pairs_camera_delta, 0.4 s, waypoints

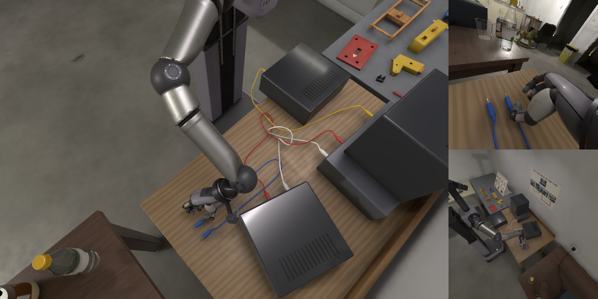R -72 193 721, -13 78 62, -96 -24 10, 14, tips 14 20 90, 14 58 91, 5 37 62, -9 34 56. Base. Camera 1560, -2 -40 -92

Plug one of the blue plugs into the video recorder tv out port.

position x=-6 y=+35 z=+33 rotation rx=+0.1 ry=+0.2 rz=+0.4 grip=+5 thumb thumb_x=+0 thumb_y=-4 thumb_z=+0 index index_x=+0 index_y=+3 index_z=+0 middle middle_x=+0 middle_y=+0 middle_z=+0 ring ring_x=+0 ring_y=+0 ring_z=-1 | base forward=+0 left=+0 turn_left=+0.0
